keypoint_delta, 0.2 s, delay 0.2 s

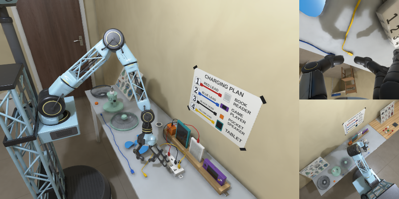R -1 874 732, -1 91 -42, 94 -14 -32, 26, tips 0 -26 158, 30 124 157, 0 24 160, -30 125 157. Base. Camera 940, 1 52 86, 100 -2 0

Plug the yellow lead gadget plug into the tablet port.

R480506485530499489525499513t500500500i500500500m500500500r500500501 B500500500
